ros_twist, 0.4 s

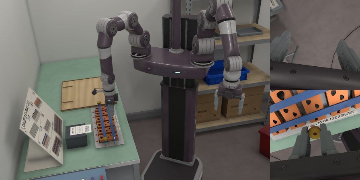R 340 -259 112, -1 0 -100, -89 -45 1, 23. L 375 384 292, 0 0 -100, 0 100 0, 94. Base. Camera 1566 501 1031, -79 -39 -48, -41 91 -5

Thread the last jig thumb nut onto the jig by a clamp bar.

right_twist: {linear: {x: 0.222, y: 0.140, z: -0.004}, angular: {x: -0.01, y: 0.01, z: 1.45}}
right_gripper: {position: 0.014}
left_twist: {linear: {x: 0.000, y: 0.001, z: 0.000}, angular: {x: 0.00, y: 0.00, z: 0.00}}
left_gripper: {position: 0.094}
cmd_vel: {linear: {x: 0.000, y: 0.000}, angular: {z: 0.000}}
